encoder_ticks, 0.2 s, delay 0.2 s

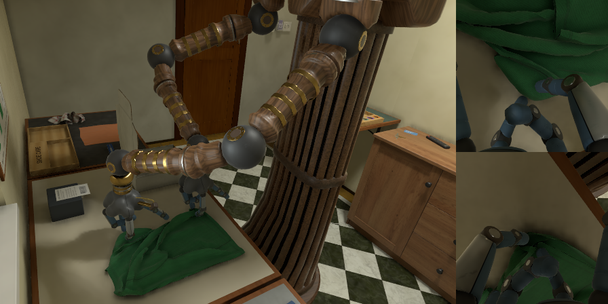R joints 11 71 -129 101 59 -58 8, 439 51 789, 0 0 -100, -14 99 0, 27, tips 0 -21 176, 146 0 157, 0 25 179, 26 0 113. L joints 28 58 -101 70 62 -70 -32, 708 109 792, 0 0 -100, -14 99 0, 27, tips 0 21 176, 146 0 157, 0 -25 179, 26 0 113. Torso joints 503. Base. Camera 759 968 1568, -38 -80 -47, -92 38 9
2170,2855,577,3194,2721,1386,2138,27,0,-21,176,146,0,157,0,25,179,26,0,113,2363,2706,897,2840,2751,1251,1684,27,0,21,176,146,0,157,0,-25,179,26,0,113,503,0,0,2048

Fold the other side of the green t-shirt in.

2168,2848,575,3186,2717,1389,2136,27,0,-21,176,145,0,158,0,24,179,25,0,113,2361,2704,898,2835,2751,1254,1682,27,0,21,176,145,0,157,0,-24,179,25,0,113,503,0,0,2048
